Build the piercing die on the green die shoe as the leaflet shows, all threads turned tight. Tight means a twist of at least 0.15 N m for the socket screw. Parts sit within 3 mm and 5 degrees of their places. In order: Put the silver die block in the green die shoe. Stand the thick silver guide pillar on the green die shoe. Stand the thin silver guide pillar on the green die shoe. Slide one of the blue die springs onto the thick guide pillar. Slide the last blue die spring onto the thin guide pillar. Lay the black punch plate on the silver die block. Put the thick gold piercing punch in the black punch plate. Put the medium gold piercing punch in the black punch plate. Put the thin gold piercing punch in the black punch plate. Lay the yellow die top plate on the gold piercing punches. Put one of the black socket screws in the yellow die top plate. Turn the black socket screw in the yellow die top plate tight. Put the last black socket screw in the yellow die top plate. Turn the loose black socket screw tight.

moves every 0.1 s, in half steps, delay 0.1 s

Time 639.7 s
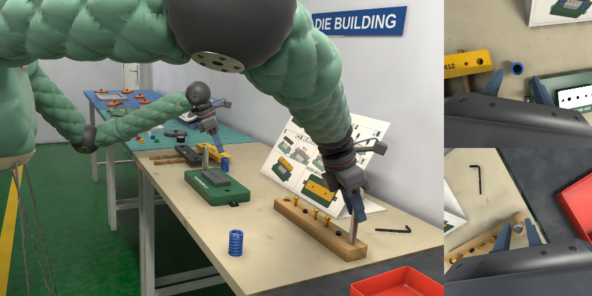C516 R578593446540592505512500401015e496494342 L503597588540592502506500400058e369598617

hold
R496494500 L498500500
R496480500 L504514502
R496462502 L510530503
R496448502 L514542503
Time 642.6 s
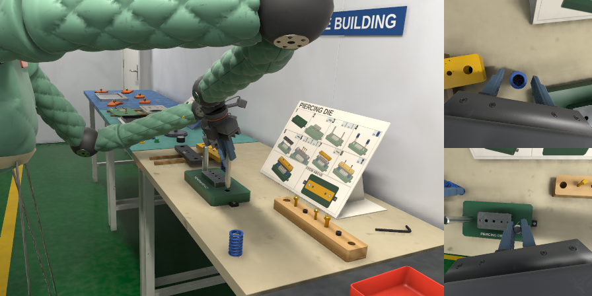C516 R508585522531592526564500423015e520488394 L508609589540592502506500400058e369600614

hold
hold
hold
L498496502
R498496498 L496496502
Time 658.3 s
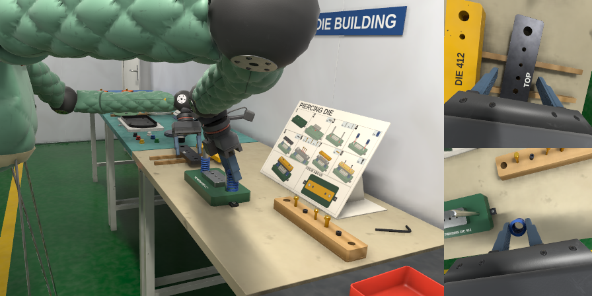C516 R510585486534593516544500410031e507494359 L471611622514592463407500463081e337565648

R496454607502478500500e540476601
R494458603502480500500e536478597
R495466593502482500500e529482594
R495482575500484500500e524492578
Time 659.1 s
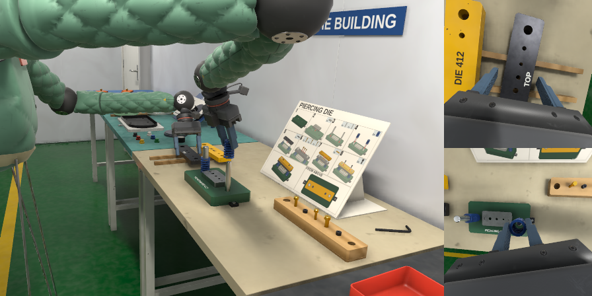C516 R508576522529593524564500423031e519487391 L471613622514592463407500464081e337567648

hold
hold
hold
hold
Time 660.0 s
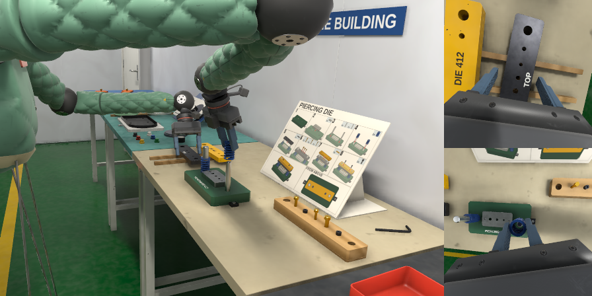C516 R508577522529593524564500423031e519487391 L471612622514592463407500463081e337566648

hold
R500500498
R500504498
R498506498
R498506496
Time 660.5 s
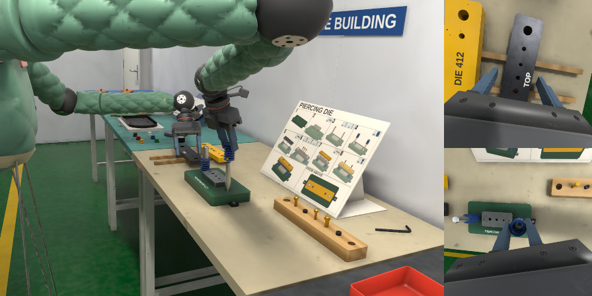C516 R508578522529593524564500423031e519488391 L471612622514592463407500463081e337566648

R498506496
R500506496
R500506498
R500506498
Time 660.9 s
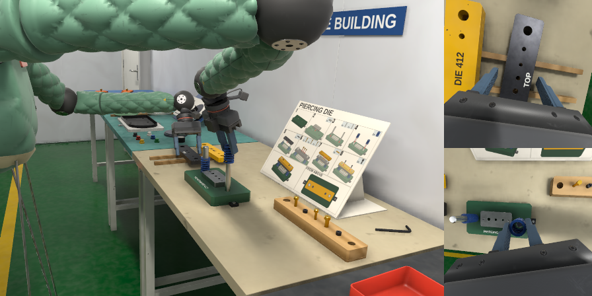C516 R508580522529593524564500423031e519489391 L471612622514592463407500463081e337566648

R498504498
hold
hold
hold
R500512496
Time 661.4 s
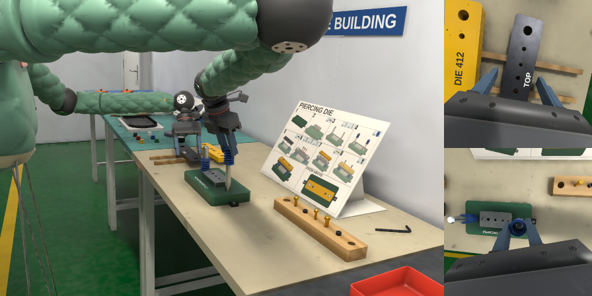C516 R508581522529593524564500423031e519490392 L471612622514592463407500463081e337566648

R500530496
R498548496e506526518
R498552498500500500500
R498556498
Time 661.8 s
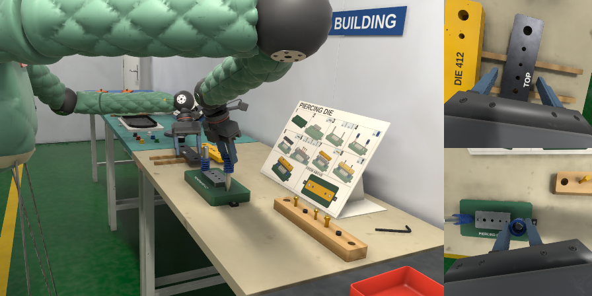C516 R508588522529593524564500423031e520493392 L471612622514592463407500463081e337566648

R498554498
R500540496
R500528496e503514514
R498520496e503508514
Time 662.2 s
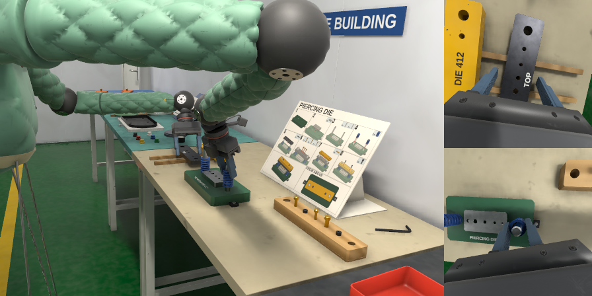C516 R509599522528593523564500423031e520500395 L471612622514592463407500463081e337566648

R498514498e503512514 Le514510495
R498508498
R500500498
hold
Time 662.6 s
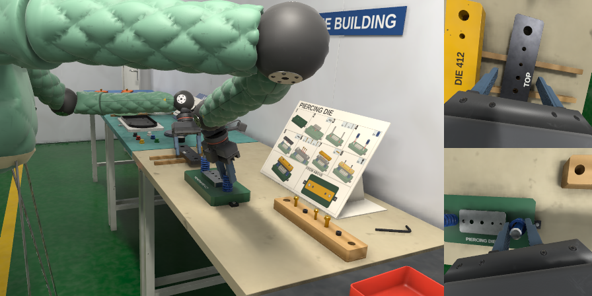C516 R508602522529593524564500423031e521501396 L471612622514592463407500463081e337567648

hold
R500498496500500500519 L500496498500500500460
L500496498500500500460
L500496498500500500460
L500498498500500500460
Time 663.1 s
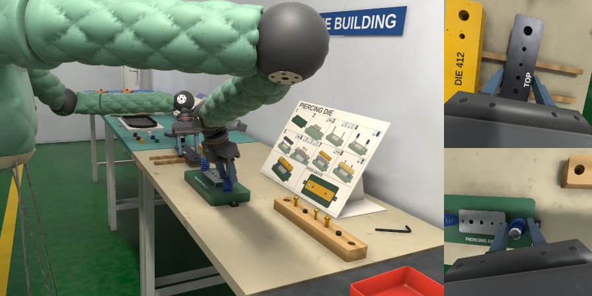C516 R509602522528593523564500423050e520501395 L471612622514592463407499463056e337567648

R498494496 L500494498500500500490
R493478493 L500480498500500500490
R487458489 L500460496500500500490
R480432480e496466484 L501428490e516494500
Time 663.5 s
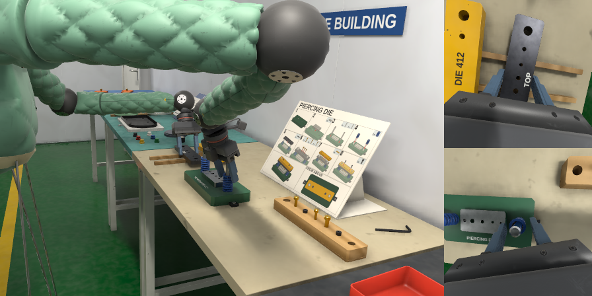C516 R508599521529593523564500423050e520501395 L471612622514592463407499463056e337567648

R475414470500498500500e493454475 L504402480e525476510
R480402460498496500500e488446461 L510384459500498498500
R493406452498494502497e483448445 L518388440
R516418442496490504500 L526408419500500498500
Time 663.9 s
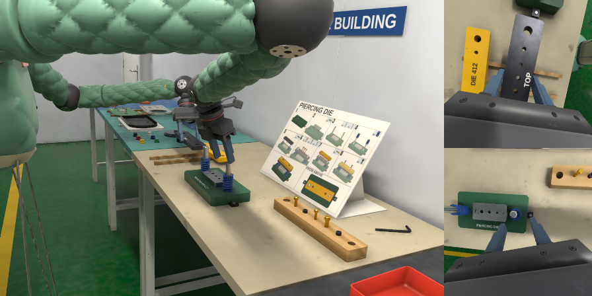C516 R504580514528593523566500425050e517489384 L473592615514592464407499462056e341561650

R540432432495486507500 L531428407
R559460426493484509500 L532442398
R569482427493482509495e469494433 L534450396498498498500
R578500430493480507500e475500448 L534460394
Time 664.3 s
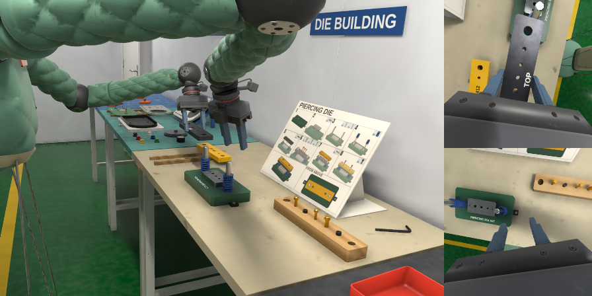C516 R513570502521595522572500431042e512484370 L480582597514592464407500462056e351562649

R580510434491480507500e480506458 L532468394
R580520438491482507500e487512471 L530472395
R583526440490482505496e492518481 L532474392
R581528444492482505500e497512490 L532474396500498498500
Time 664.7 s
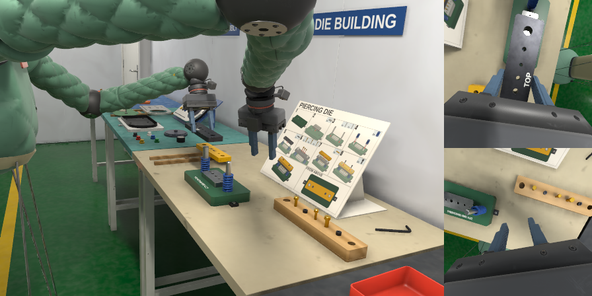C516 R533574487512598518582500443038e505486356 L488577573515592464408500461056e371568641

R581532444492482505500 L532480394
R581528444492484503500 L530484397
R581528444490482503496 L528492399
R579530446490482503500e514514521 L524506415498498498500e557528446
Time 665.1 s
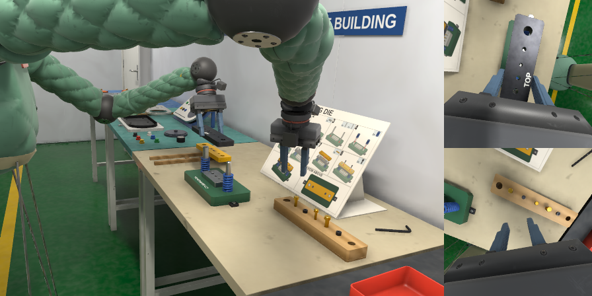C516 R551582475507599514589500454034e504489354 L496577550516592465408500460056e387571632

R576532450490484503500e517512527 L518516436e540528452
R562532458492486503500e517514528 L507522465498500500500e519522470
R547534467494490501500 L501518486e507514485
R526528481496494500500 L496506500e501508494
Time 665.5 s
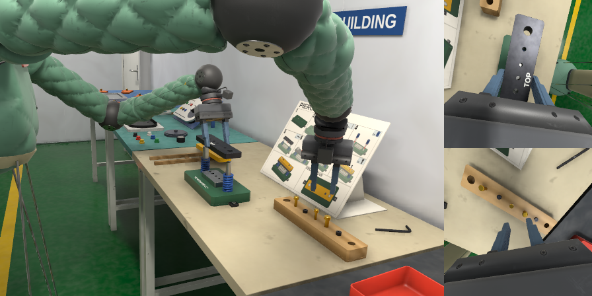C516 R565589466503600509593500464034e505491356 L499582541516592465409500460056e391576625

R513520493 Le504502496
R504508498
hold
hold
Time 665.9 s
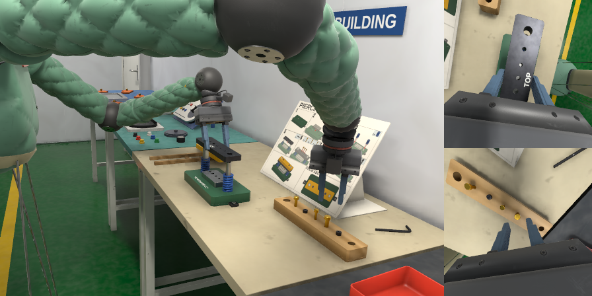C516 R568593465503600508594500465034e506492357 L499583541516592465409500460056e391576625

hold
L496490502498500498500
hold
R494496503
R492494505
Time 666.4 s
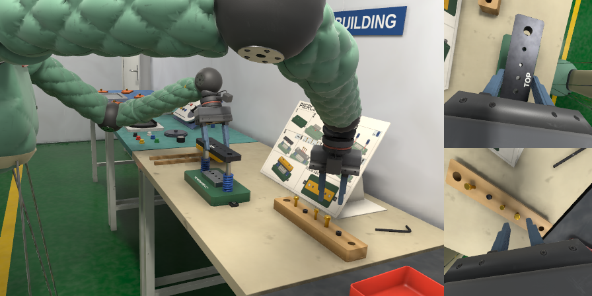C516 R568593465503600508594500465034e506492357 L499583541516592464409500460056e391577625

R494494505
hold
hold
hold
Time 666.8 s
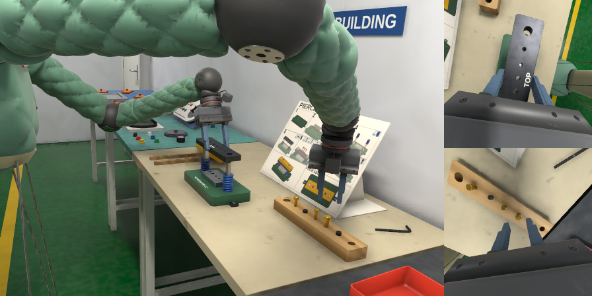C516 R567592465503600508594500465034e506492357 L499583541516592464409500460056e391577625

L496490502
L496492504498500500500
L496496504
L496498504
L496500502
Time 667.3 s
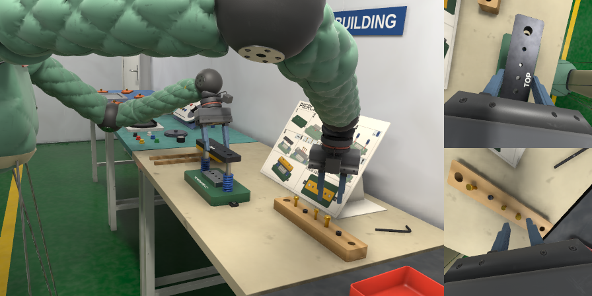C516 R567592465503600508594500465034e506492357 L499585541516592464409500460056e390577625

L496500502
L496500500
L496500502
L496500502
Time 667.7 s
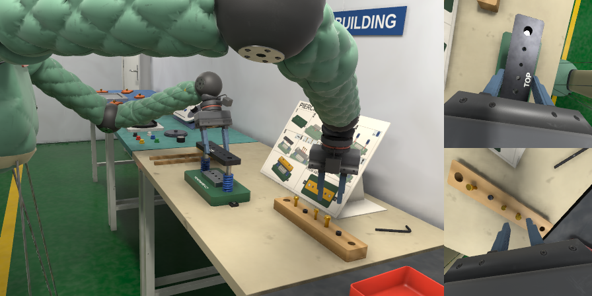C516 R567592465503600508594500465034e506492357 L499587541516592464409500460056e389578625

L496500502
L496502500
L496500500
L496500500
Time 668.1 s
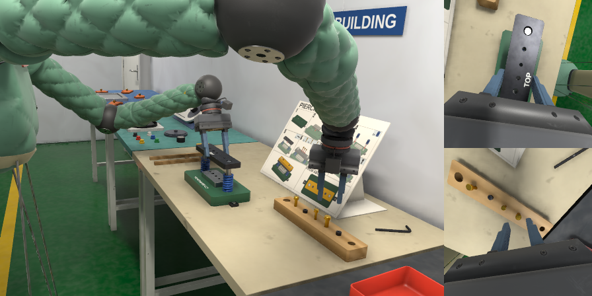C516 R567592465503600508594500465034e506492357 L499590541516592464409500460056e388579625

L498500502
L496500502
L496500502
L496500500
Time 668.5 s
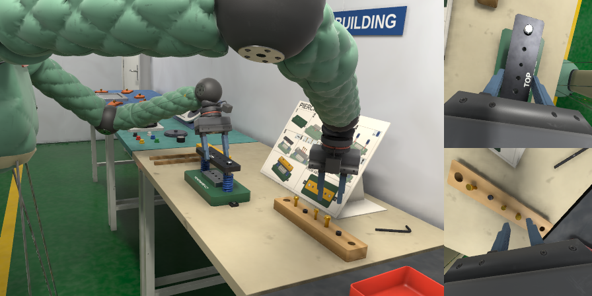C516 R567592465503600508594500465034e506492357 L499592541516592464409500460056e387579625

L498500502
L496500502
L496500502
L496500500
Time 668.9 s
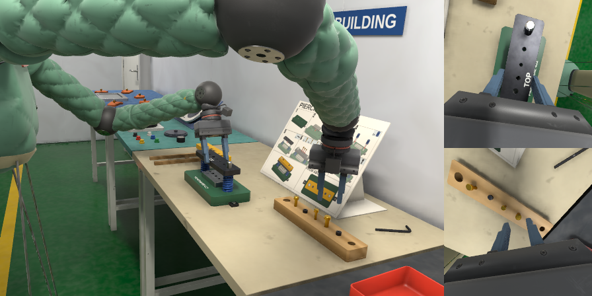C516 R567592465503600508594500465034e506492357 L499595541516592464409500460056e387580624

L498498500
L496498502
hold
L496496502
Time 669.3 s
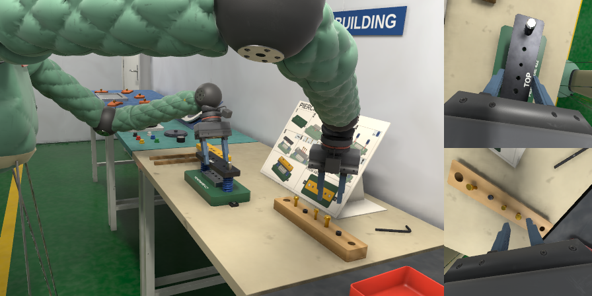C516 R567592465503600508594500465034e506492357 L499595541516592464409500460056e386581624

L496490502
hold
hold
hold
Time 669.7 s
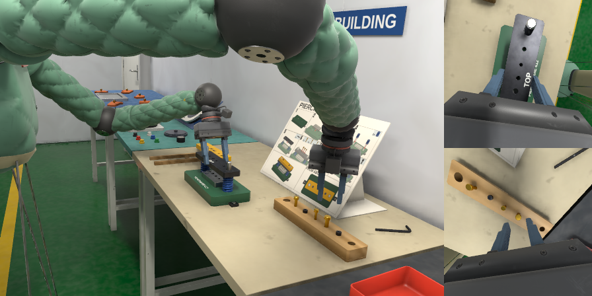C516 R567593466503600508594500465034e506492357 L499595541516592464409500460056e386581624

hold
hold
L496488502
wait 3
L498496500500500500518
hold
hold
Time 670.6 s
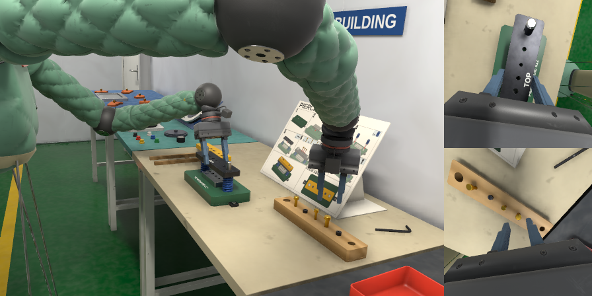C516 R567592465503600508594500465034e506492357 L499595541516592464408500460070e387580624

L496500500
R498502502 L496496502
R498516502 L495476511
R498530504 L492454525
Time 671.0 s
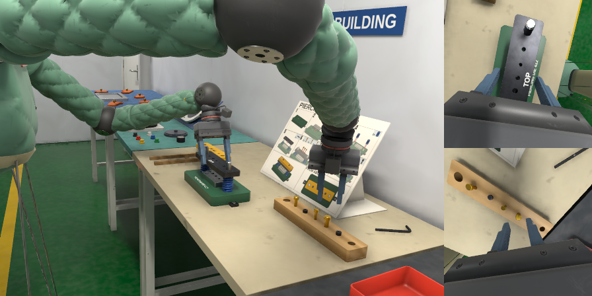C516 R567594466503600508594500465034e507492358 L499594542516592464409500460074e387580625

R498540504 L487436550
R498538504 L483436574
R498532502 L483450594
R498520502 L486468608500500500503
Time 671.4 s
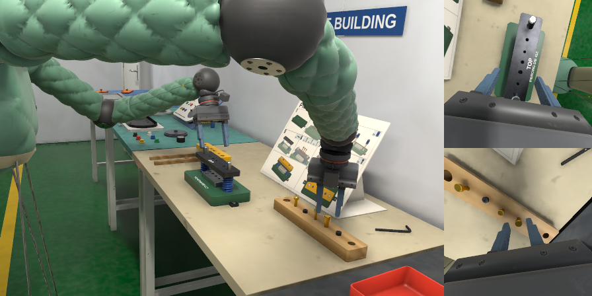C516 R567602466503600508594500465034e508495360 L497583553516592464409500460074e384574630

L489486612500498500500e459480532
L491496611e459486528
L491504613
L493508613
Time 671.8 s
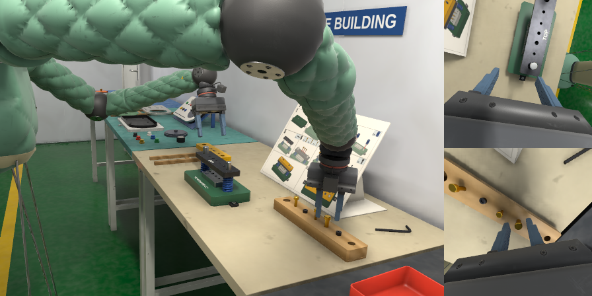C516 R567604466503600508594500465034e508497360 L494581579516592464409500459077e372568640

L493512615500498498500
L495516613
L495516613
L495516611500498500503
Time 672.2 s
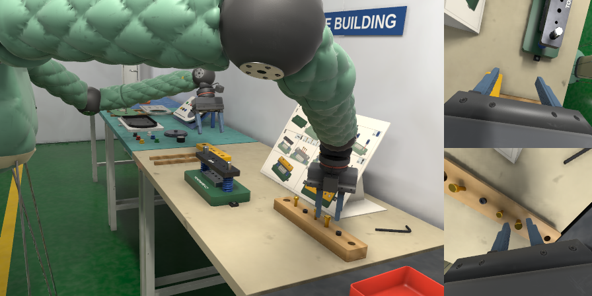C516 R568604466503600508594500465034e508497360 L493584603517592463409500458077e363564646

L493518611
L493520609e490496505
L496524607500498500500
L498532599
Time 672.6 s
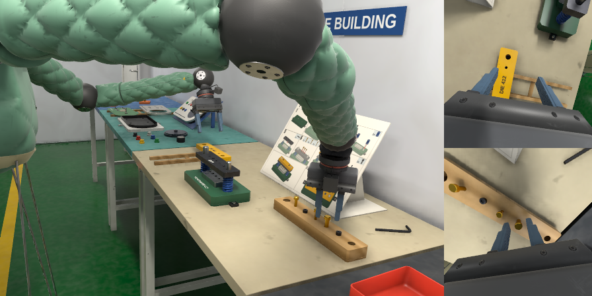C516 R568604466503600508594500465034e508497360 L492589626517591463410500457080e358561648

R498496500500498500500 L500540578
L501544554
L502538524500500498500
L502526504
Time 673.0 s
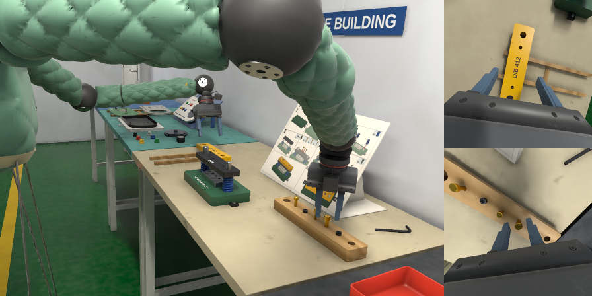C516 R568604467503600508594500466034e508497360 L493598638518591463410500457080e357562648

L500512498
hold
hold
hold
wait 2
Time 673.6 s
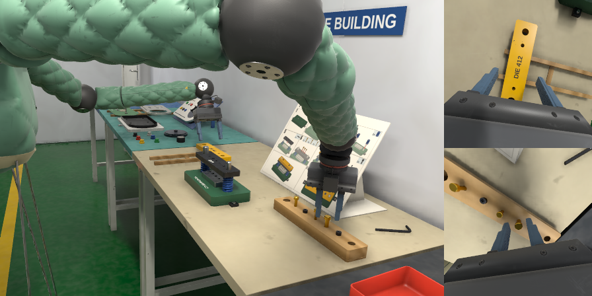C516 R568604466503600508594500466034e508497360 L493600638518591463410500457080e357563648

R498498498
L498496500
hold
hold
R498496498500500500466
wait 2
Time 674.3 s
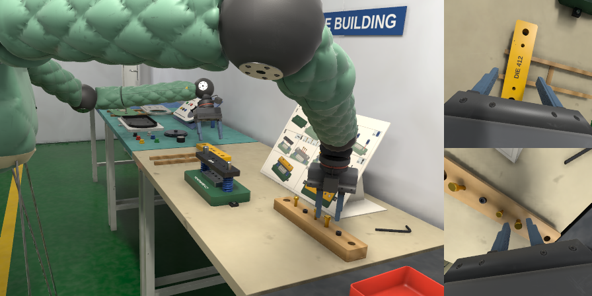C516 R568604466503600508594500466034e508497360 L493600638518591463410500457080e357563648

hold
hold
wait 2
R498486500
R498470500e508486515
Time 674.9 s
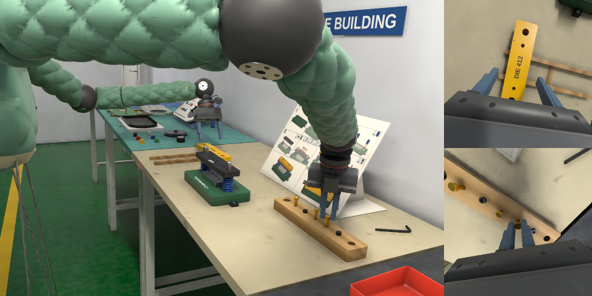C516 R568603466503600508594500466014e508497360 L493600638518591463410500457080e357563648

R496454500e505480512
R494444503e503486506
R483434516500498500500e505484512
R469418535500496500500
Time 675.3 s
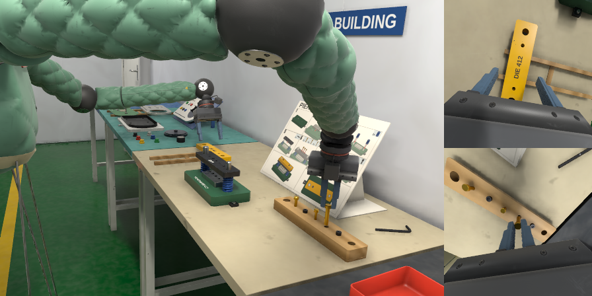C516 R567595467503600508594500466014e507493359 L493600638518591463410500457080e357563648

R451424557500494500500
R439434570500490500500
R430450581500488500500
R426458586500488500500e528480562
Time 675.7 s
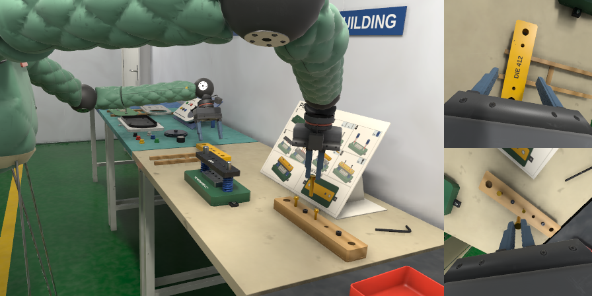C516 R557581479503600509596500471014e508488361 L493600638518591463410500457080e357563648

R426468586500490500500e529478568
R424472586500490500500e529480572
R424476586500488500500
R426476586500488500500
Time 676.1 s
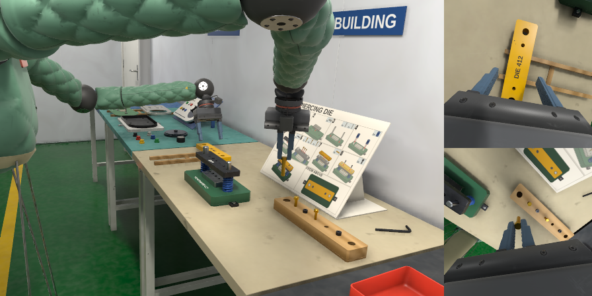C516 R541575496502600508598500478014e512483372 L493600638518591463410500457080e357563648

R424480586500488500500
R426480586500488500500e527492588
R426480584500488502500e523484594
R424480584500490502500
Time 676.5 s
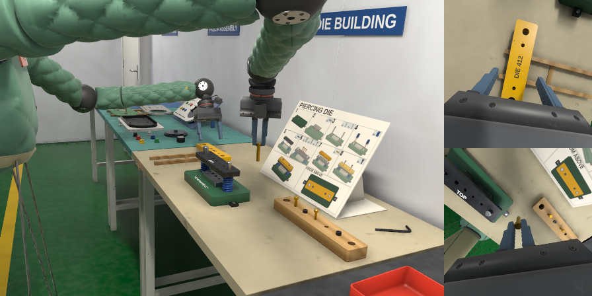C516 R526571515502600508599499487014e517480386 L493600638518591463410500457080e357562648

R422480586502490500500
R426480586502488500500
R426486584500488500500e514498603
R428494583500488500500e511498607
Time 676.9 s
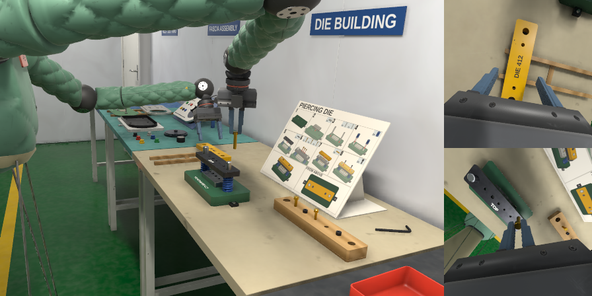C516 R508567535501600508600500496014e520476409 L493600638518591463410500457080e357563648

R435506575502490500500e508508598
R446520560502492500500e506520582
R465526536
R483528516500496500500
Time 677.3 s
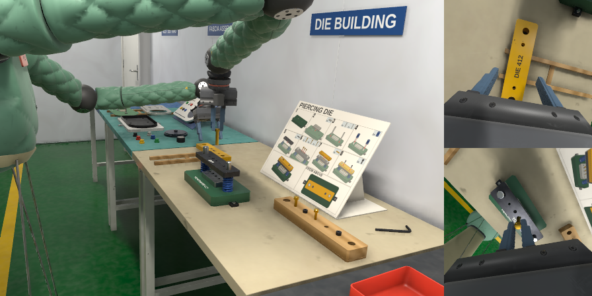C516 R497571548500600508600499502014e521477425 L493600638518591463410500457080e357562648

R494518501
hold
hold
R498496498
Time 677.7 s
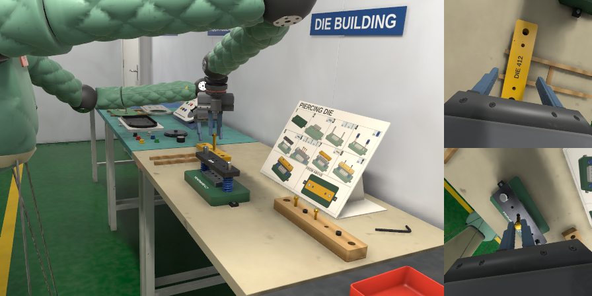C516 R496574549500600508600500503014e521479426 L493600638518591463410500457080e357562648

hold
R498506498
R497518494
R497524494500500502500
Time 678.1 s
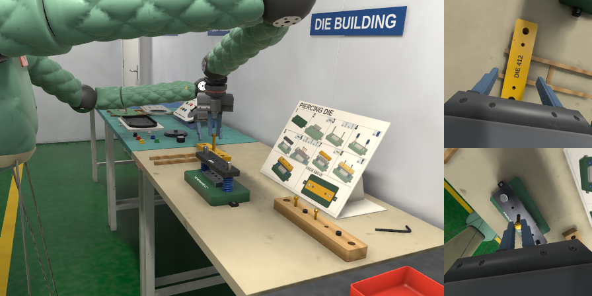C516 R496576549500600508600500503014e522480427 L493600638518591463410500457080e357562648

R497524494
R498518496
R500510498
hold
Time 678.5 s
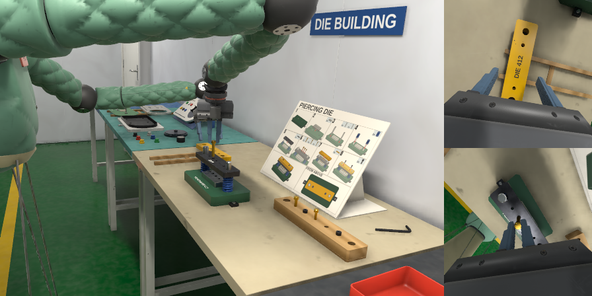C516 R496580548499600508600501503014e522483427 L493600638518591463410500457080e357562648

hold
hold
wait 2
R499498494
hold
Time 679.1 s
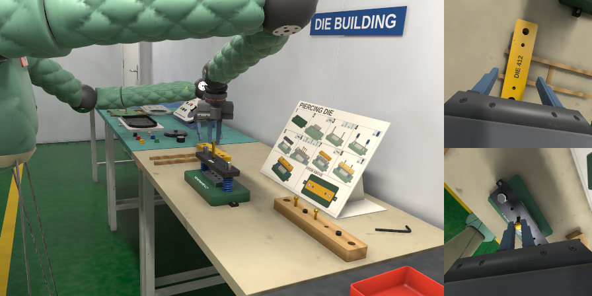C516 R496580548499600508600500503014e522483427 L493600638518591463410500457080e357562648

hold
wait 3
R498498496
R498504496
R498508496
